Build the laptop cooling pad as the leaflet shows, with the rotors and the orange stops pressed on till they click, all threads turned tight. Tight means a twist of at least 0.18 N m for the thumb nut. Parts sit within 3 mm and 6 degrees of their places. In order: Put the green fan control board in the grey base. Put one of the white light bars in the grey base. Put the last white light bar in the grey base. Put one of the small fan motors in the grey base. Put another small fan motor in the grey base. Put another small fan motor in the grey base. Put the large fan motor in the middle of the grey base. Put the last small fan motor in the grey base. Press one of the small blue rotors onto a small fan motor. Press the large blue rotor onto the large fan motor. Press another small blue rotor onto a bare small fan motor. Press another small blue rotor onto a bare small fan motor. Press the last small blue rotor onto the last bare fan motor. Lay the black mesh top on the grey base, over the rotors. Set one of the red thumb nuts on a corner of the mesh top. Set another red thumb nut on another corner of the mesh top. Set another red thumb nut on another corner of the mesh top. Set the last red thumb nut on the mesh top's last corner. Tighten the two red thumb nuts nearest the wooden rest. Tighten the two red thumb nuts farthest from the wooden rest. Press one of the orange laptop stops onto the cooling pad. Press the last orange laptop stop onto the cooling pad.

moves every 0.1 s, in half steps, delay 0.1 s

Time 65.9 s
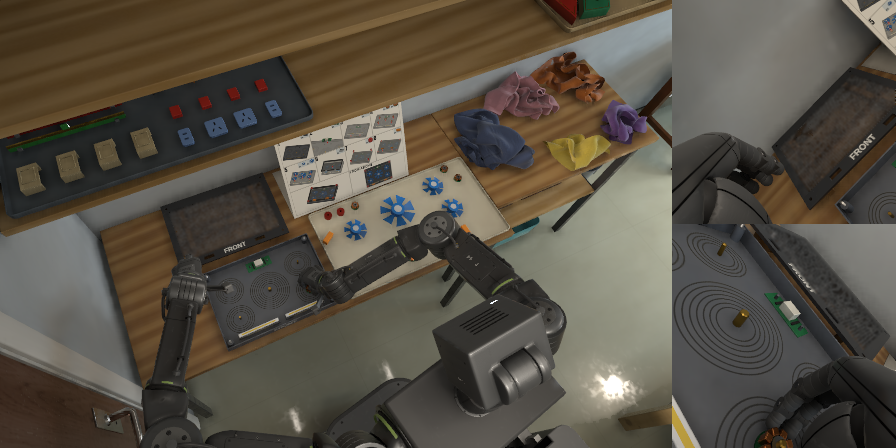C562 R493833375499600500429500571023t512521605i520556606m505557605r492535548l482535544e574752379 L430767353500600500534500406081t513510603i518411604m503410605r489410602l476412586e445708258

Rt500493500i500507500m500505500r500500502l500499502
Rt500493500
Rt500494500i499506500r500498503
Rt501498500i499502500r500498503l500500501
R502488499t501501500r500499503l500500501
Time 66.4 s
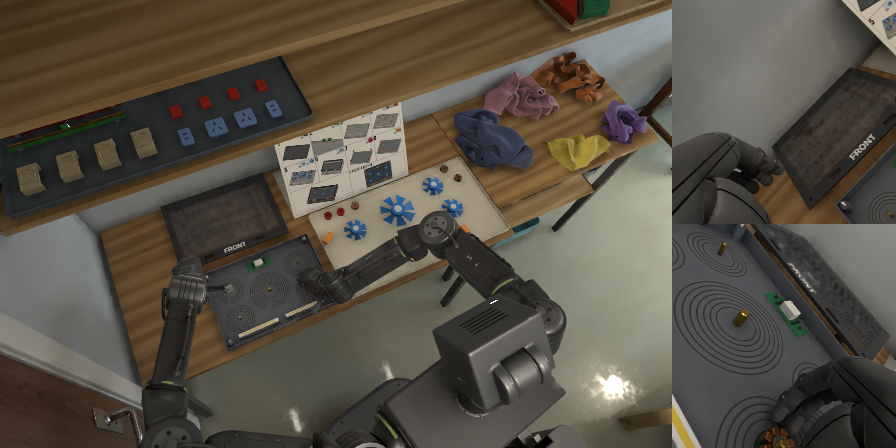C562 R493833375499600500429500571036t512514604i520563606m505562605r492534551l482534546e574752379 L430767353500600500534500406081t513510603i518411604m503410605r489410602l476412586e445708258

R504468499l500500501
R511440502498502501500t500502500r500500502l500500501e512462521
R527416510498506501500i500499500r500500502l501499503e526444533
R554414521500512500500
R585434532500520500500
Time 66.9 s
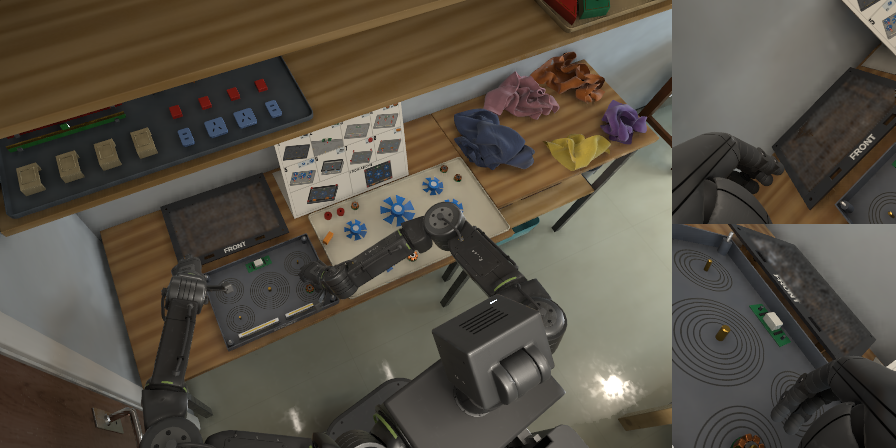C562 R495823375499600499431500572034t513516604i519563606m505563605r492533555l482533549e576747382 L430767354500600500534500406081t513510603i518411604m503410605r489410602l476412586e445708258

R610460542499524498500
R623480548499528498500e600482531
R630492550499530498500e604482525
R630496550499530498500e606484518
R630498550500530500500e608486511
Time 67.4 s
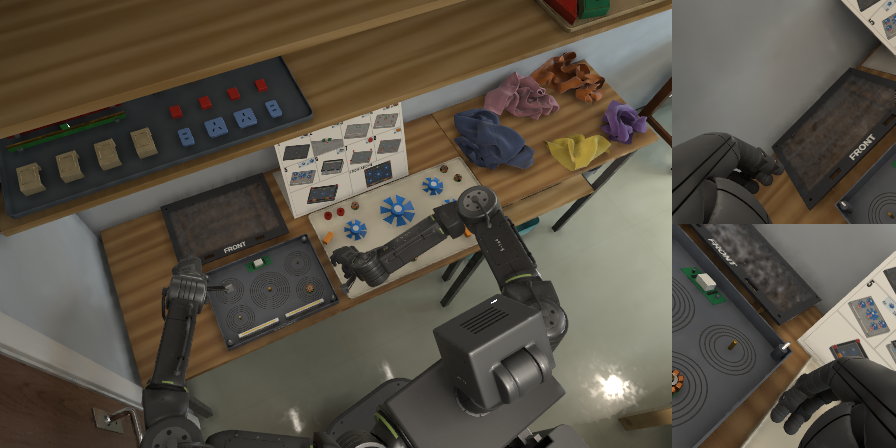C562 R519816384499600499445500584034t513516604i520563606m505563605r492533555l483533550e595740389 L430767354500600500534500406081t513510603i518411604m503410605r489410602l476412586e445708258

R630498550500530500500e609486504
R632498551499532498500e611486497
R632496551499532498500e609486490
R630496550499532498500e607484484
R630496550499530498500e602482477
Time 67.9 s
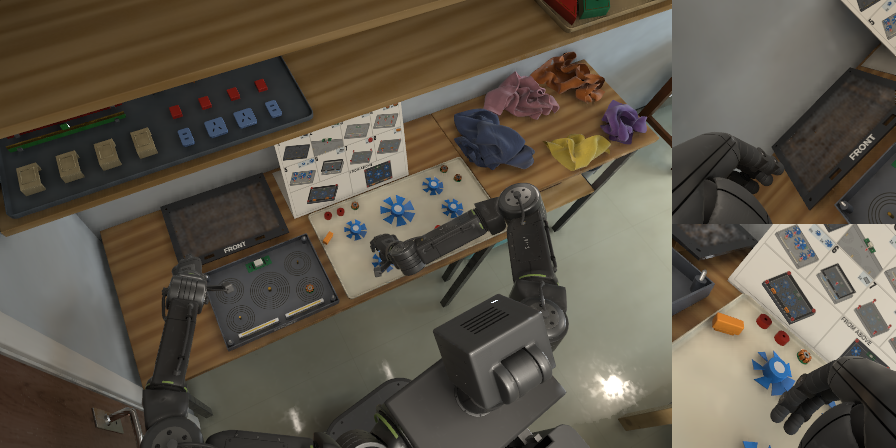C562 R546816395499600499465500594034t513516604i520563606m505563605r492533555l483533550e619737390 L430767354500600500534500406081t513510603i518411604m503410605r489410602l476412586e445708258

R627498549499530498500
R629498548502530499500
R629498548502530499500
R629496548500530500500
R628496551499530498500
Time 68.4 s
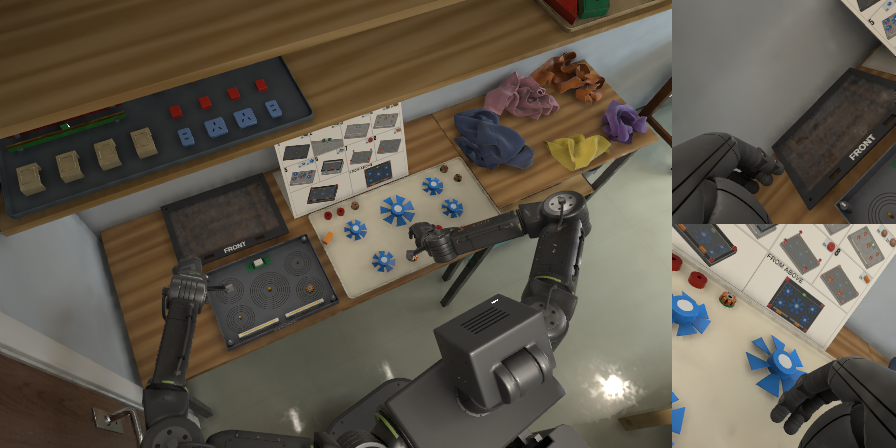C562 R573815406499600500486500599034t513516604i520563606m505563605r492533555l483533550e641734383 L430767354500600500534500406081t513510603i518411604m503410605r489410602l476412586e445708258

R627496549499530498500
R627496549501530497500
R627496549502530499500
R627496549502530499500
R627496549500530500500
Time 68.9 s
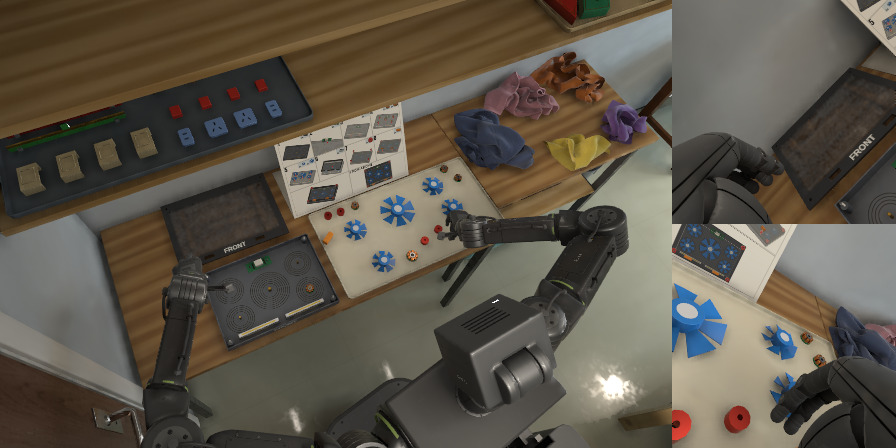C562 R600815416499600500509500600034t513516604i520563606m505563605r492533555l483533550e658730371 L430767354500600500534500406081t513510603i518411604m503410605r489410602l476412586e445708258

R627496549500530500500
R627496549502530499500
R627496549501530497500
R625494548501530497500
R612494541499526498500
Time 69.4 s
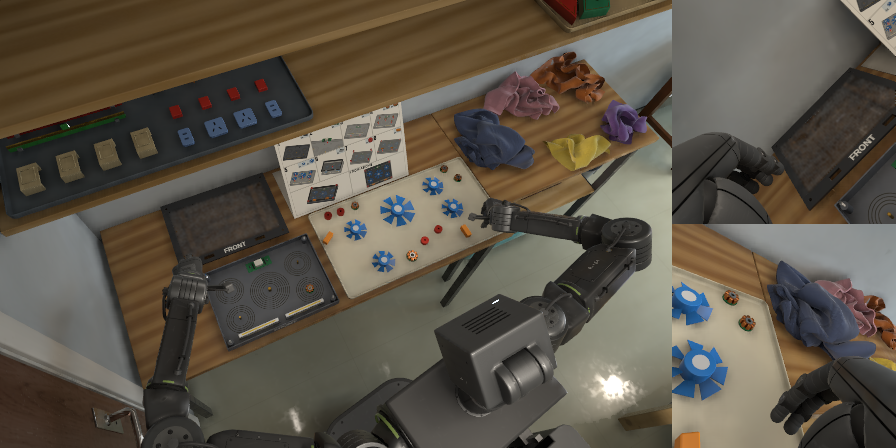C562 R628815427499600500530501595034t513516604i520563606m505563605r492533555l483533550e667727362 L431767354500600500534500406081t513510603i518411604m503410605r489410602l476412586e445708258

R590496532502522499500
R561496523502516499500
R531498510
R511498502
hold
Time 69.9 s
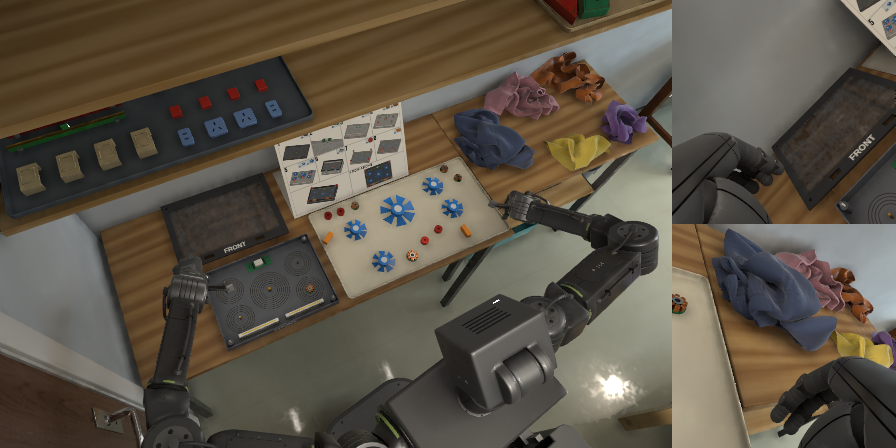C562 R643814433499600500542500591034t513516604i520563606m505563605r492533555l483533550e669726360 L431767354500600500534500406081t513510603i518411604m503410605r489410602l476412586e445708258

hold
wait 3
R497498497
hold
hold
hold
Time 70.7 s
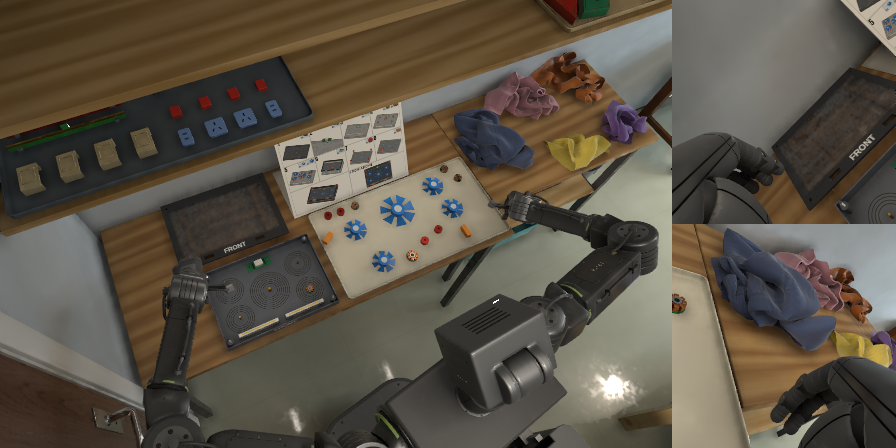C562 R643814433500600500542500591034t513516604i520563606m505563605r492533555l483533550e669726360 L431767354500600500534500406081t513510603i518411604m503410605r489410602l476412586e445708258

hold
B503500500
B511500500
B523500499
B534500499
B543499499
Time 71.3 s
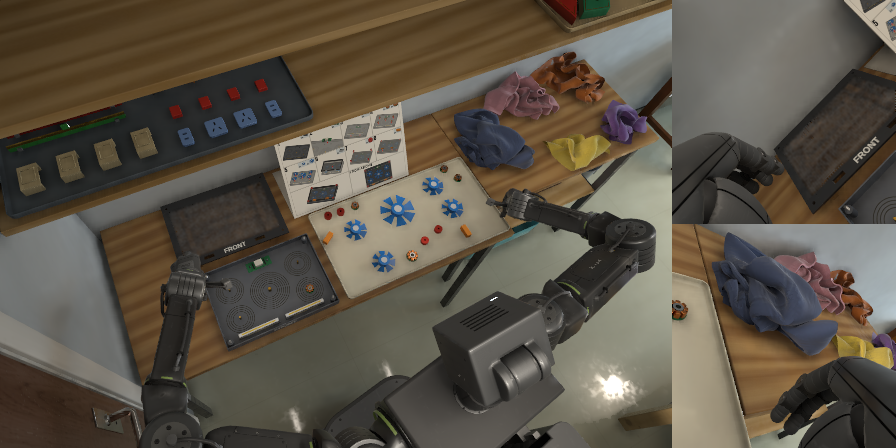C562 R641814436499600501542500591034t513516604i520563606m505563605r492533555l483533550e666726364 L429767357500600501534501406081t513510603i518411604m503410605r489410602l476412586e442708262

B550499499
B553499499
B552500499
B547500499
B541500499
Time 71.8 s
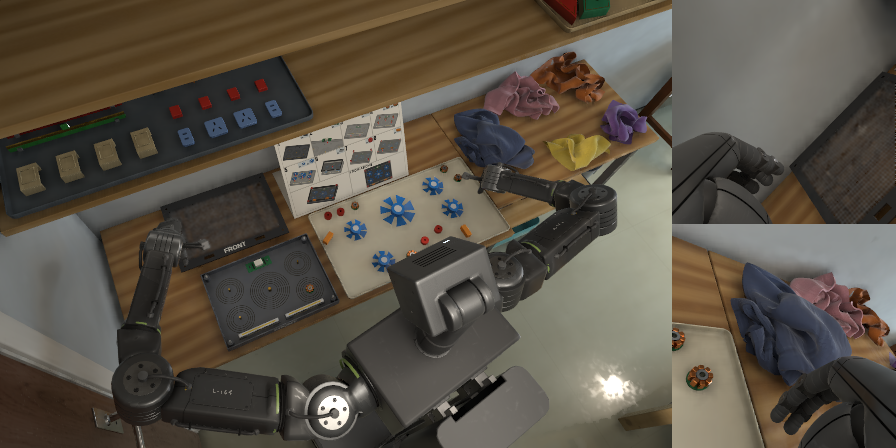C562 R626814458500600500543500590034t513516604i520563606m505563605r492533555l483533550e652726385 L414768380500600500533500406081t513510603i518411604m503410605r489410602l476412586e427708284

B532499500
B521499500
hold
hold
hold
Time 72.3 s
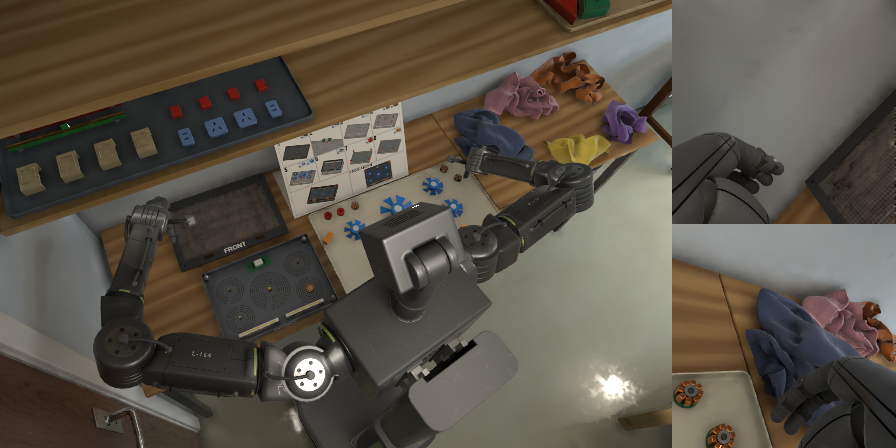C562 R618814470500600500543500590034t513516604i520563606m505563605r492533555l483533550e644726396 L405768393500600500533500406081t513510603i518411604m503410605r489410602l476412586e419707296

hold
R496500501
hold
hold
hold
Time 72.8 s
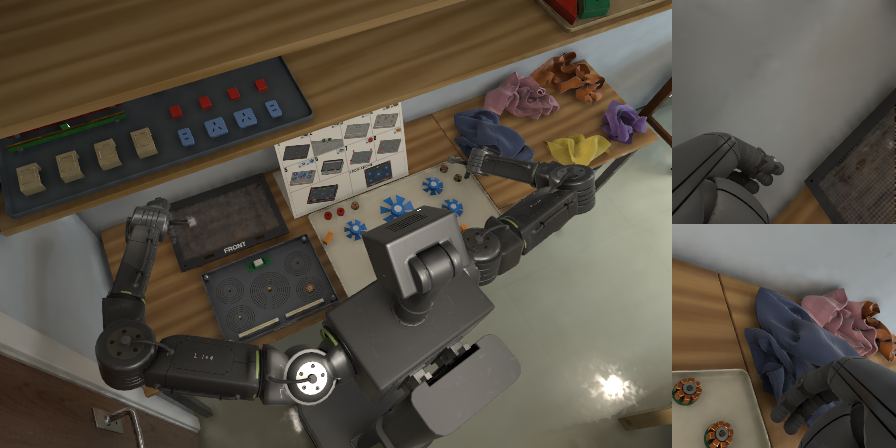C562 R618814470500600500543500590034t513516604i520563606m505563605r492533555l483533550e644726397 L406768392500600500533500406081t513510603i518411604m503410605r489410602l476412586e419708296

hold
hold
hold
hold
R496518501t500499500i500501500m500501500
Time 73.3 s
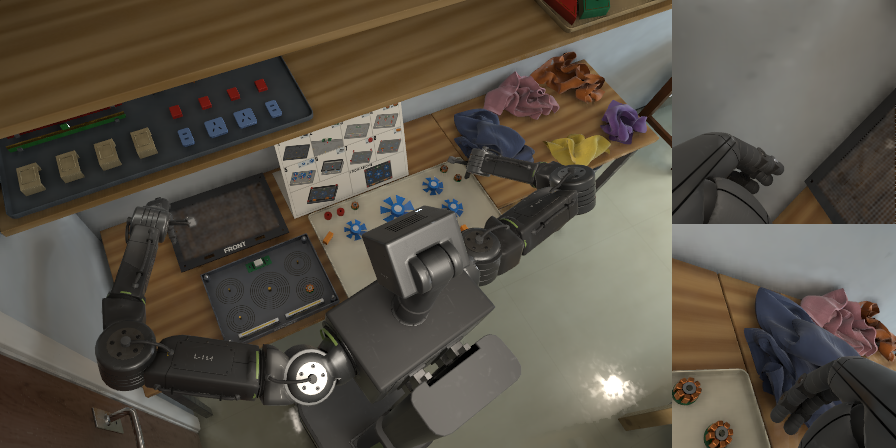C562 R619814469500600500543500590034t513516604i520563606m505563605r492533555l483533550e644726396 L406767392500600500533500406081t513510603i518411604m503410605r489410602l476412586e419708296

R494536502
R494552502
R496554501
R497538499
R499518498
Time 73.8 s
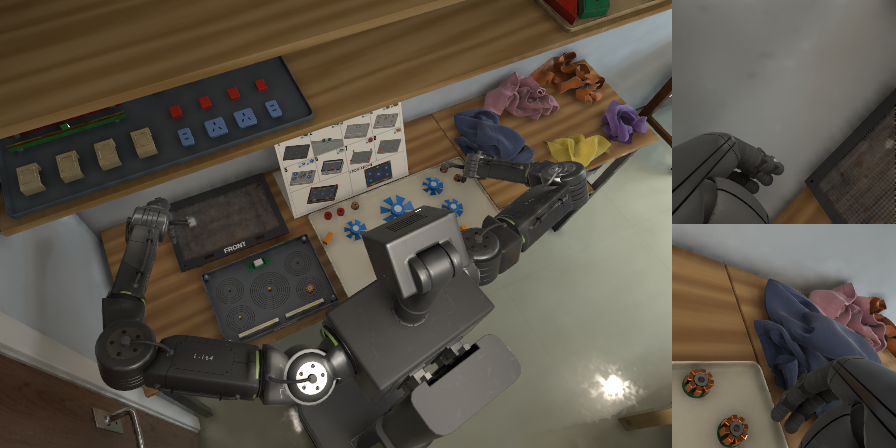C562 R618822470500600500543500590036t513515604i520563606m505564605r492533555l483533550e641728401 L406767392500600500533500406081t513510603i518411604m503410605r489410602l476412586e419708296

hold
hold
hold
hold
R497506510499494498500
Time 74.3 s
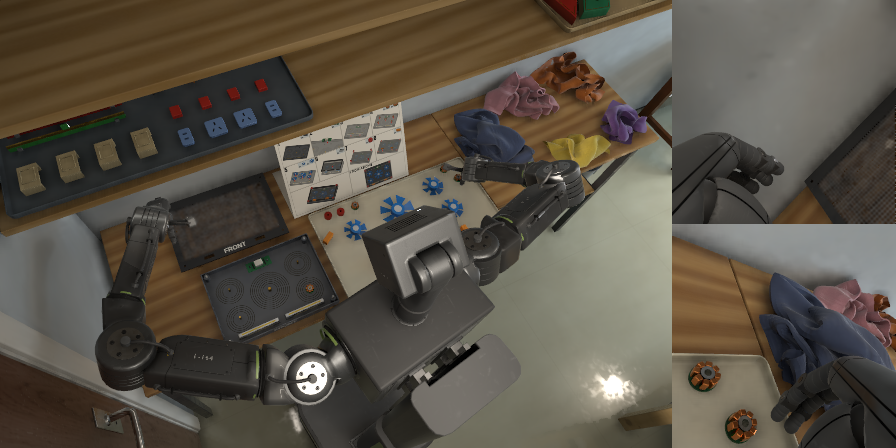C562 R618824470500600500543500590036t513515604i520563606m505564605r492533555l483533550e640729402 L406767392500600500533500406081t513510603i518411604m503410605r489410602l476412586e419708296

R493514522499490498500
R490528533499486498500
R490540537500486500500
R492544526500490500500
R496540514
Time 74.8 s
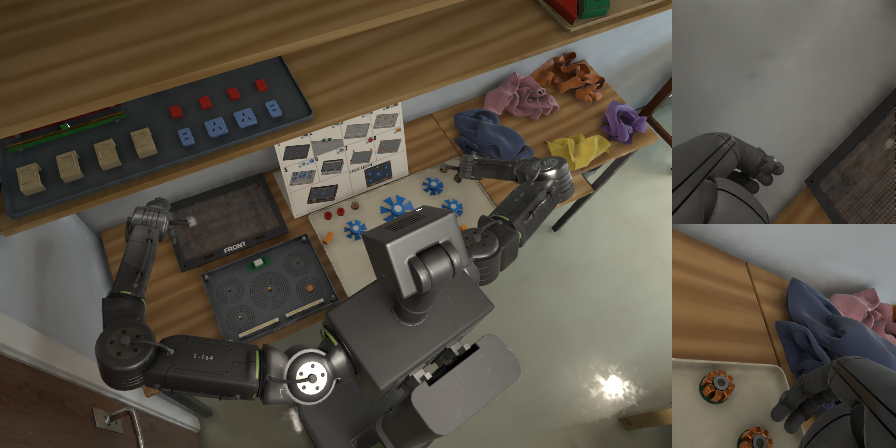C562 R616830476500600499536501593036t513515604i520563606m505564605r492533555l483533550e635732406 L406767392500600500533500406081t513510603i518411604m503410605r489410602l476412586e419708296

R499526503502498499500
hold
hold
hold
hold
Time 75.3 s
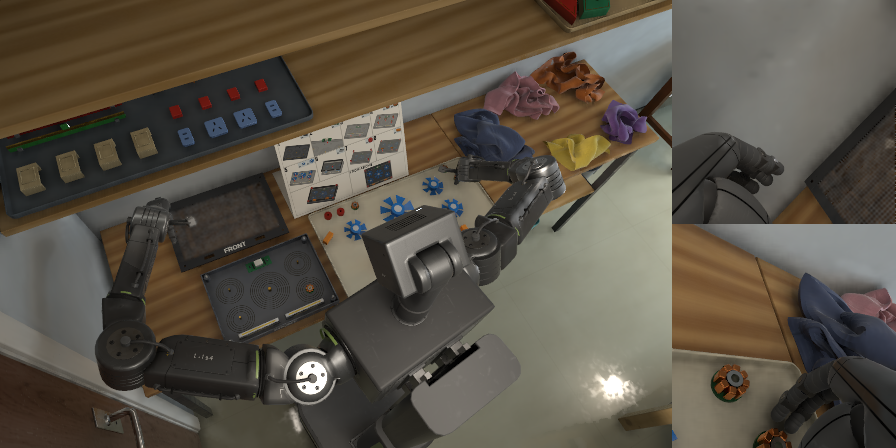C562 R616834477500600500534500594036t513515604i520563606m505564605r492533555l483533550e632735409 L406767392500600500533500406081t513510603i518411604m503410605r489410602l476412586e419708296

Rt500505500i500494500m500495500
hold
Ri500494500m500495500
Rt500504500i500494500m500495500
Rt500504500i500494500m500495500
Rt500504500i500494500m500495500
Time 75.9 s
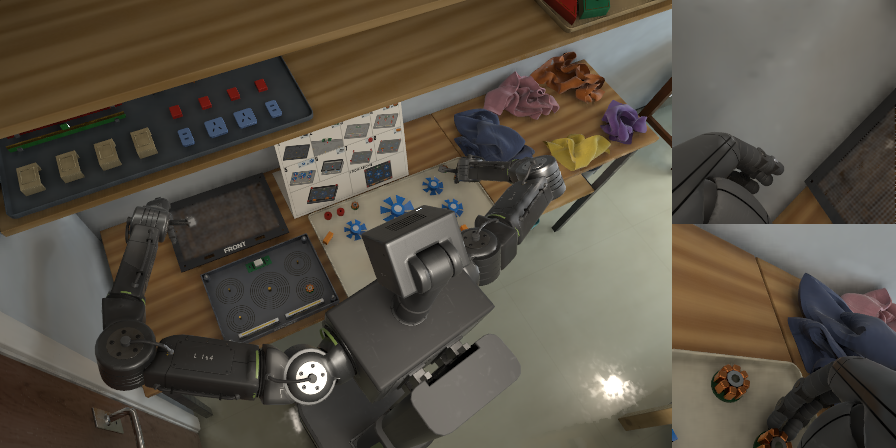C562 R616834477500600500534500594022t513521604i520555606m505557605r492533555l483533550e632735409 L406767392500600500533500406081t513510603i518411604m503410605r489410602l476412586e419708296

Rt499500500i500498500m500499500
Rt500505499i500497499m500498499
Rt501511497i499496498m500497498r500500498l500500498
hold
R501488497i500496499m500495498r500500497
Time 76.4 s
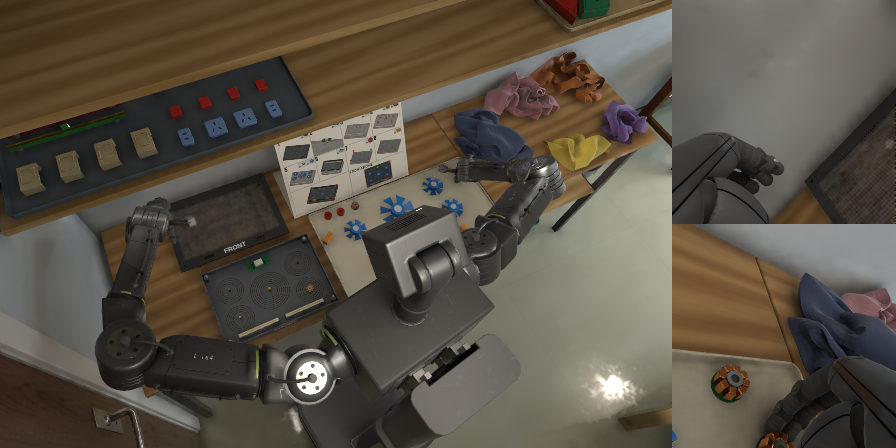C562 R616834477500600500534500594018t513523604i520552605m505555605r492533554l482533549e632735409 L406767392500600500533500406081t513510603i518411604m503410605r489410602l476412586e419708296

R501468497m500494498l501500498
R493440492500498500500r500500498
R480414484500492500500i499496499r500500498l500500498
R453412470500484500500
R423432451500476500500r500500498l500500498
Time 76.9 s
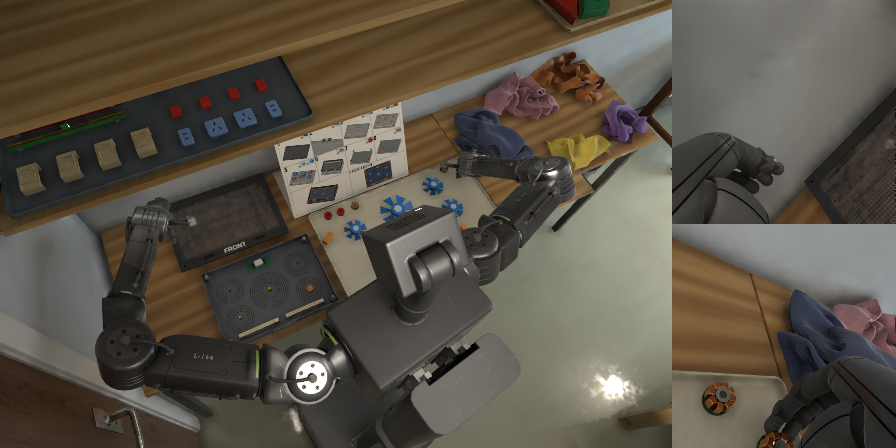C562 R614824476501600500532500595017t513523604i520551605m505555605r492533551l483533546e636731405 L406767392500600500533500406081t513510603i518411604m503410605r489410602l476412586e419708296

R399460436500468500500
R386482428500464500500r500500498l500501498
R383494425498460501500
R382500423498460501500
R382500423499460503500r499501499l500501499
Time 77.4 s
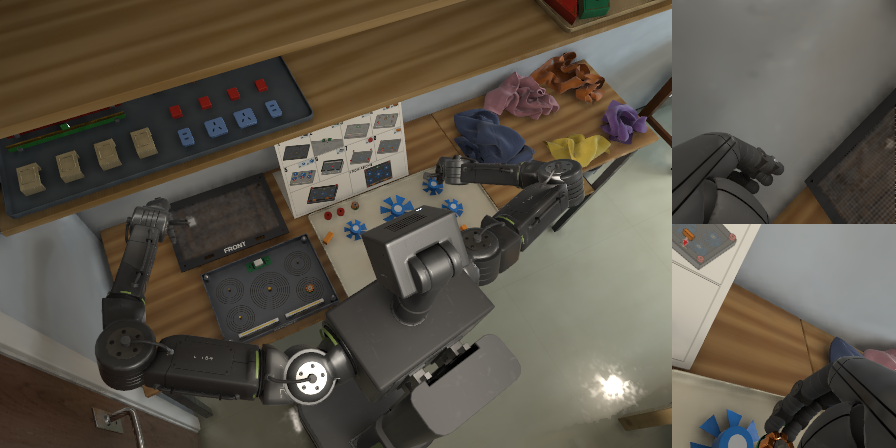C562 R592817463501600500509500600017t513523604i520551605m505555605r492533549l482534544e640728402 L406767392500600500533500406081t513510603i518411604m503410605r489410602l476412586e419708296

R380500423501462502500
R382498423501462502500e466510535
R382498423498462501500e456516539
R383498425498460501500r500501499e449514543
R383500425498460501500
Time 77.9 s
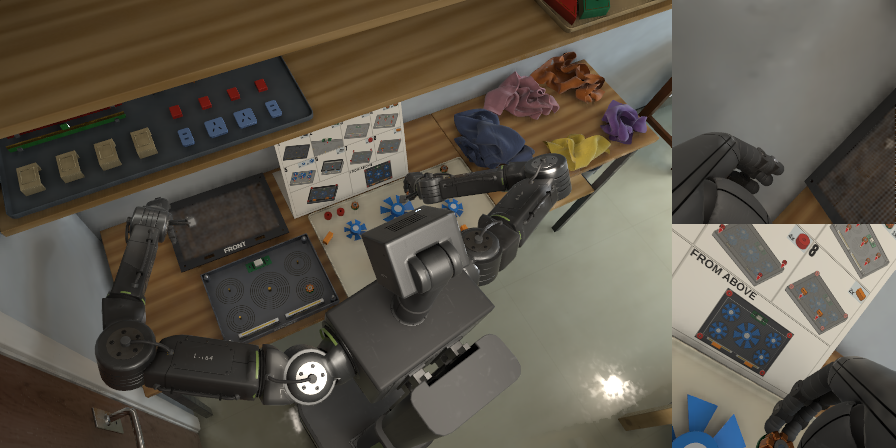C562 R567817447501600501481500598017t513523604i520551605m505555605r491534548l482535543e634731407 L406767392500600500533500406081t513510603i518411604m503410605r489410602l476412586e419708296

R383498425500460500500
R384498424500462500500
R384498424500462500500
R384500424499462503500
R384500424499462503500e406526539
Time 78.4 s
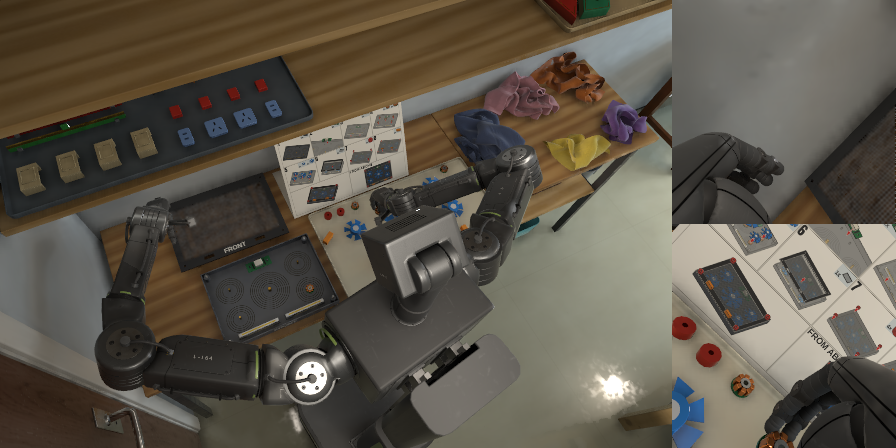C562 R542817432501600501454500589017t513523604i520551605m505555605r492535547l482535543e621736417 L406767392500600500533500406081t513510603i518411604m503410605r489410602l476412586e419708296

R383498425499462503500e399522538
R383498425500462500500e391520534
R384498424500462500500e390522526
R385498426500462500500e388520518
R385498426501462502500e385518511
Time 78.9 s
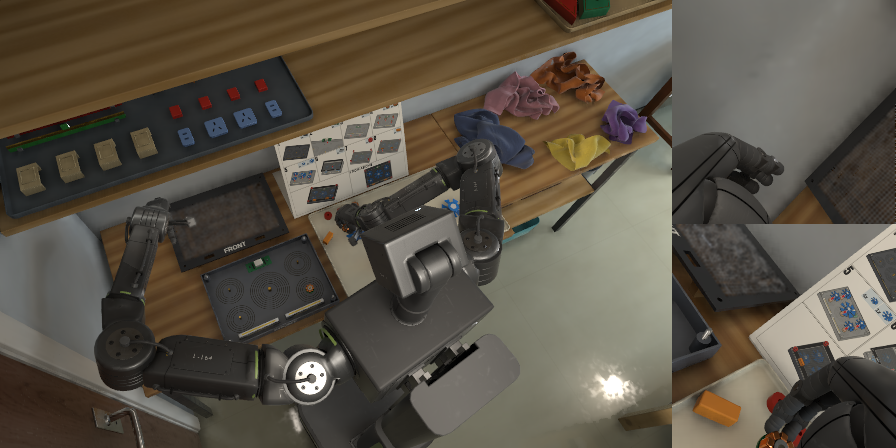C562 R516817416501600501431500572017t513523604i520551605m505555605r492535547l482535543e599742424 L406767392500600500533500406081t513510603i518411604m503410605r489410602l476412586e419708296

R385498426501462502500e385516504
R384498424499462503500e382512497
R388508427498462501500
R396528433500464500500
R420546447501472502500
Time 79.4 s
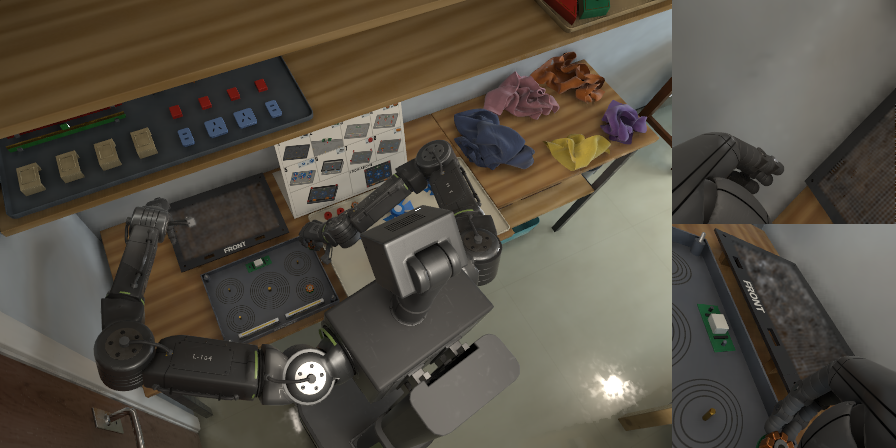C562 R491818401501600501414500550017t513523604i520551605m505555605r492535547l482535543e575745425 L406767392500600500533500406081t513510603i518411604m503410605r489410602l476412586e419707296

R455556467
R483550487
R499532496e491514493
Re495502498
R504502501500500500500
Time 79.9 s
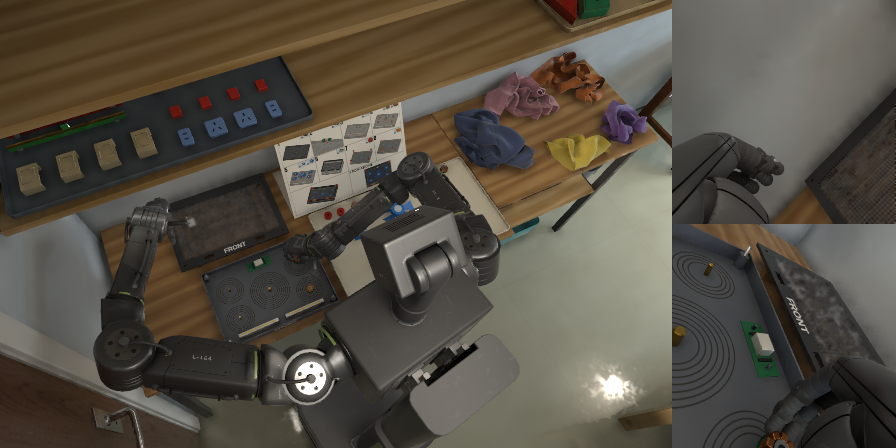C562 R483828395500600501409500542017t513523604i520551605m505555605r492535547l482535543e564752421 L406767392500600500533500406081t513510603i518411604m503410605r489410602l476412586e419707296

hold
hold
R502502499
R501504497
R503506497
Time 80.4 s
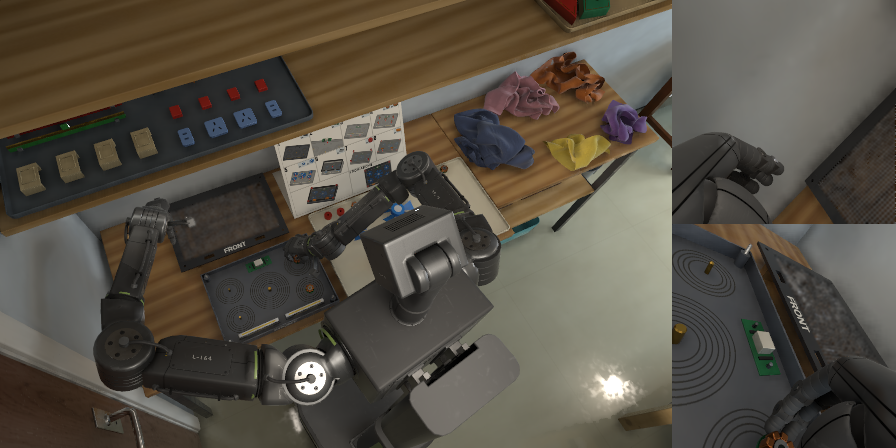C562 R483828395500600501409500542017t513523604i520551605m505555605r492535547l482535543e563751421 L406767392500600500533500406081t513510603i518411604m503410605r489410602l476412586e419707296

R503506497
R503510497
R502514499
R502518499
R502520499
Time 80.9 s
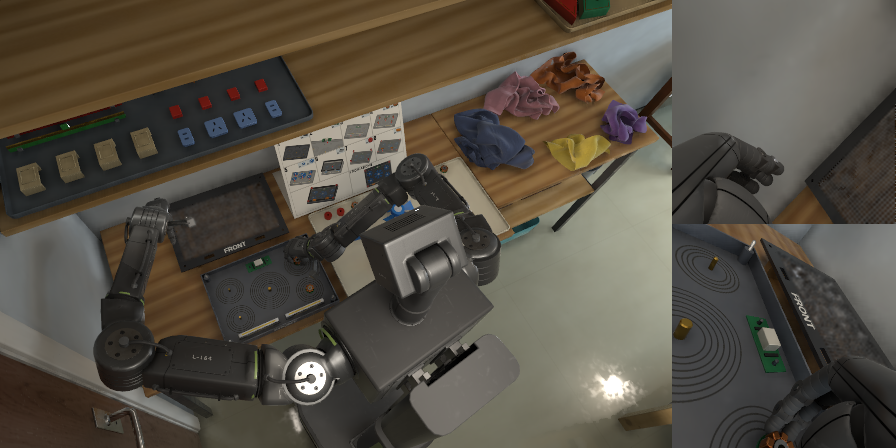C562 R483830395500600501409500542017t513523604i520551605m505555605r492535547l482535543e563753421 L406767392500600500533500406081t513510603i518411604m503410605r489410602l476412586e419707296

R502516499
R504514499
hold
hold
hold
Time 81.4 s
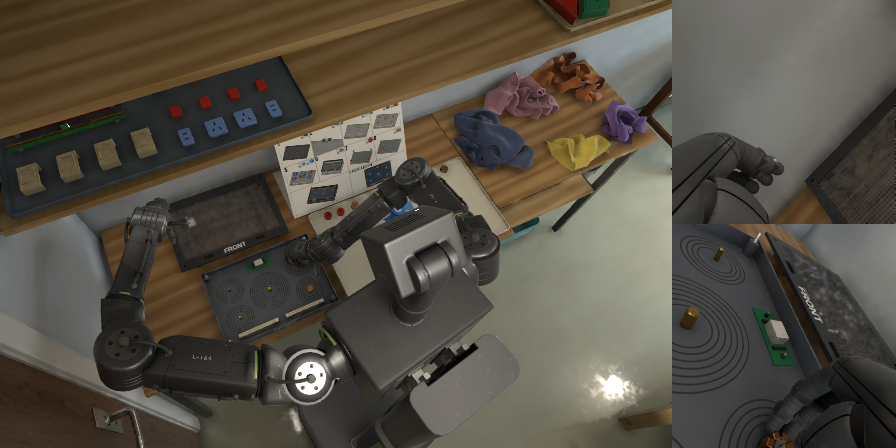C562 R483833395500600501409500542017t513523604i520551605m505555605r492535547l482535543e563755419 L406767392500600500533500406081t513510603i518411604m503410605r489410602l476412586e419707296

Rt501506499i500497499m500496499r500501500
Rt500502500i500499500m500499500
Rt500499500i500501500m500501500r500499500
Rt500499500i500502500r500499500
Rt500498500i500502500m500502500
Rt500498500i500503500m500503500
Rt500494500i500508500m500506500r500500501l500500501
Rt500491500i500513500m500507500l501498502
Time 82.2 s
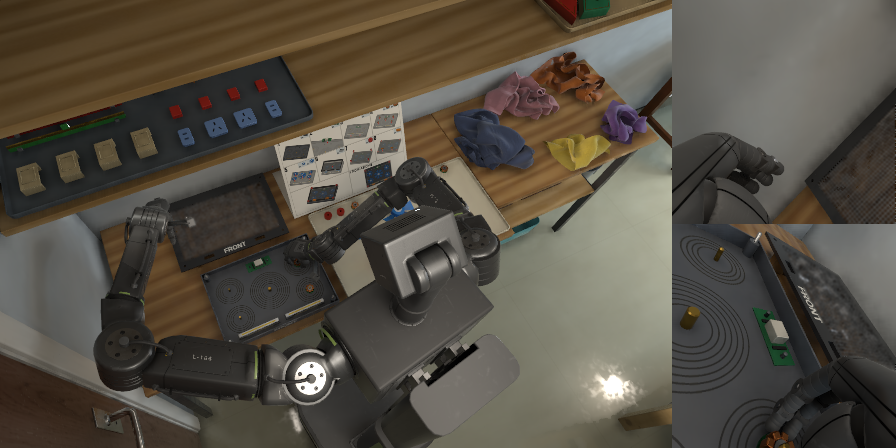C562 R483833395500600501409500542023t513521604i520554605m505558605r492534547l482535543e563755419 L406767392500600500533500406081t513510603i518411604m503410605r489410602l476412586e419707296

Rt500491500i500513500m500505500r500499505l500499504
Rt500493500i499510500r500499504l500499503
Rt500499500
R500500500t500503500r500501503l500500501e520530491
Rl500500501e541560479
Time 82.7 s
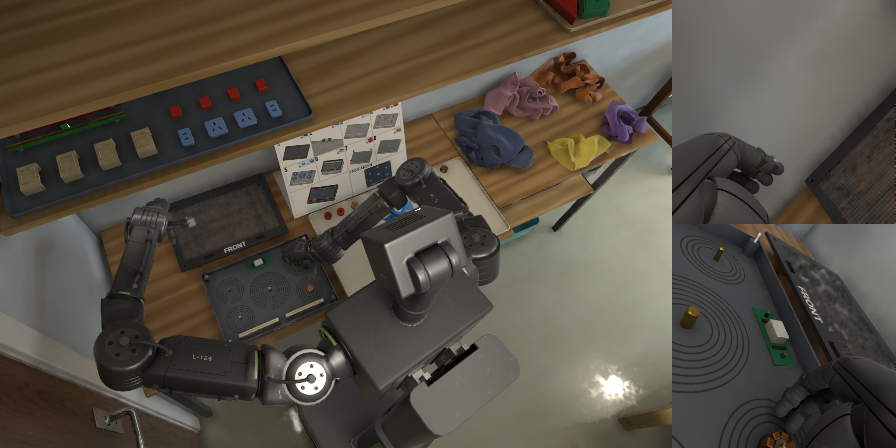C562 R483834395500600501409500542042t513511604i519569605m505563605r492533552l482533547e563755419 L406767392500600500533500406081t513510603i518411604m503410605r489410602l476412586e419707296

Ri501497500r500500503l501500503e555582464
Ri501496500e558588452
Ri501495500e554588443
Rt500511499i500496500m500495499r500500499e547588435
Rt501522495i499492499m500490497r500500497l500500498e542584426
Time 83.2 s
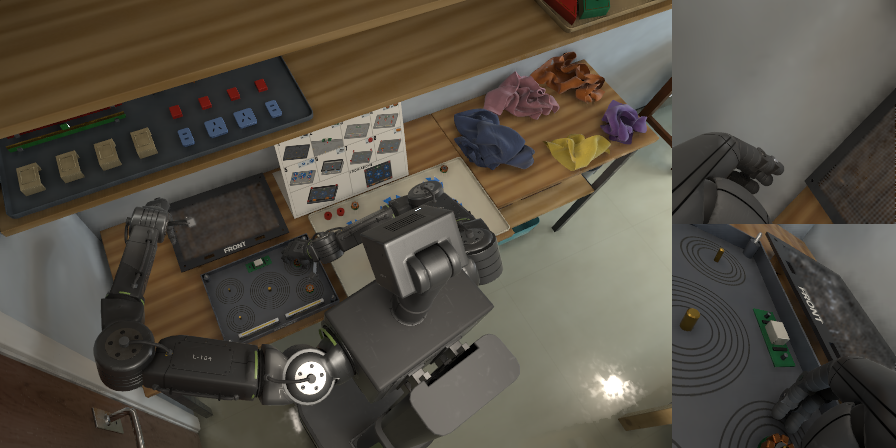C562 R483833395501600500409501542037t513515604i520565605m505564605r492534555l483533550e572770412 L406767392500600500533500406081t513510603i518411604m503410605r489410602l476412586e419707296

R503498501t500498500i500499500m500501500r500500501l500500501e535580418
R503484501i500502500r500500501l500500501e524558436
R504464501t499488502m500506502
R512436509503498501500t499495501
R521414522501494502500t500499500
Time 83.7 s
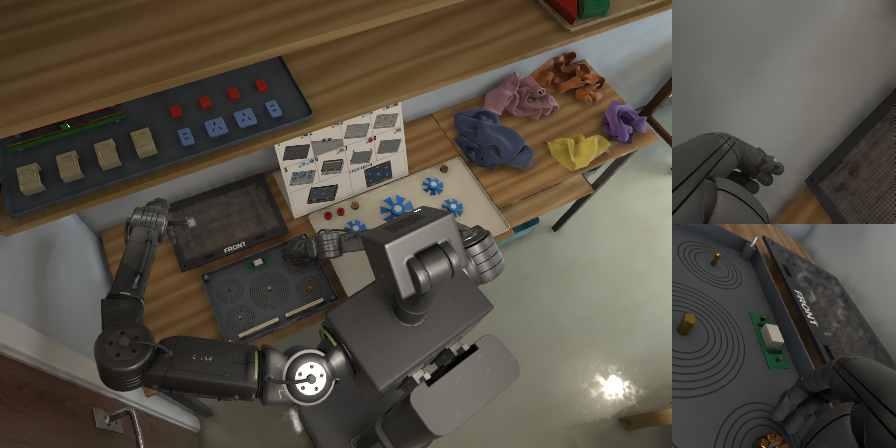C562 R483830395500600500409500542037t513514605i520564605m505564605r492534555l482533550e579784399 L406767392500600500533500406081t513510603i518411604m503410605r489410602l476412586e419708296

R542420547500488500500
R564442573500482500500
R580468591500476500500
R588484601498474501500
R591494604498474501500
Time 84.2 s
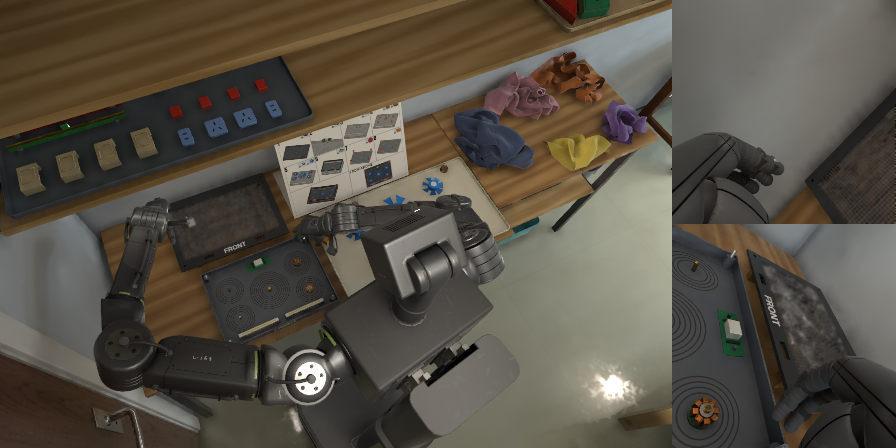C562 R494818408500600501405500531037t513515604i520564605m505564606r492534555l482533550e590776407 L406767392500600500533500406081t513510603i518411604m503410605r489410602l476412586e419708296

R591496604498474501500
R589498602500474500500
R589498604500476500500
R589498604500476500500
R589498604500476500500
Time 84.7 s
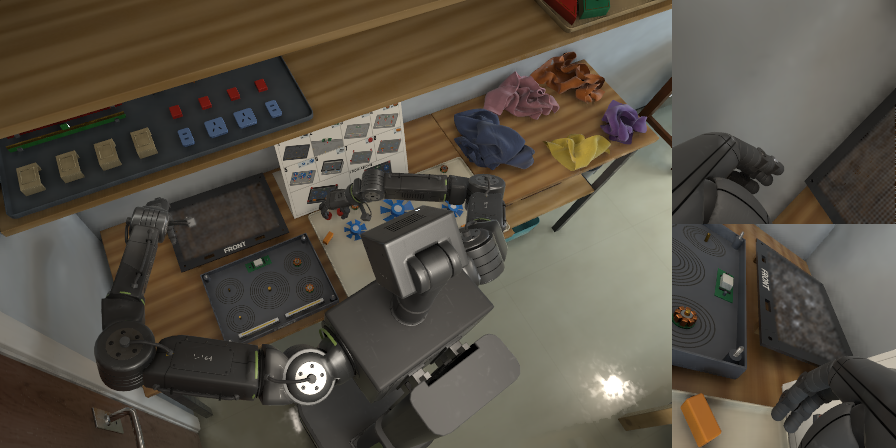C562 R513817430500600500401500512037t513515604i520564605m505564606r492534555l482533550e607762413 L406767392500600500533500406081t513510603i518411604m503410605r489410602l476412586e419708296

R588504601500474500500
R584512596500476500500
R567526576500480500500
R546538552500486500500
R526536525
